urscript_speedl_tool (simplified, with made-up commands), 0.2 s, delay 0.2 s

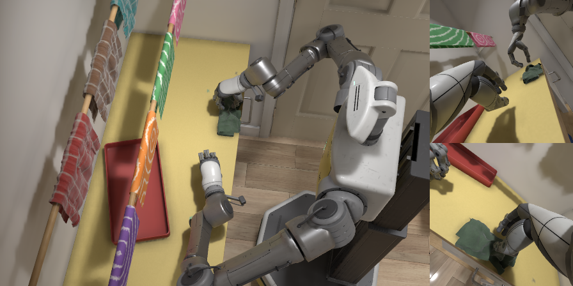R 50 1610 1022, 0 100 0, -100 0 4, 24, tips 15 30 134, 25 71 135, 7 71 135, -11 71 131. L -16 1623 794, -14 74 65, 16 67 -73, 16, tips 16 -35 134, 25 -67 136, 6 -67 135, -11 -67 131. Base. Camera 2441, 0 88 47, 100 0 0

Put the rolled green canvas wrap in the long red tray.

right: speedl(in_tool([0.001, 0.005, -0.002, 0.00, 0.00, 0.00]), a=5)
right: rq_move(178)
right: set_thumb([-0.005, -0.022, -0.002])
right: set_index([0.000, 0.025, 0.000])
right: set_middle([0.000, 0.028, 0.000])
right: set_ring([0.000, 0.027, -0.002])
left: speedl(in_tool([0.000, 0.000, 0.000, 0.00, 0.00, 0.00]), a=5)
left: rq_move(216)
left: set_thumb([0.000, 0.000, 0.000])
left: set_index([0.000, 0.000, 0.000])
left: set_middle([0.000, 0.000, 0.000])
left: set_ring([0.000, 0.000, 0.000])
set_base([0.000, 0.000, 0.00])
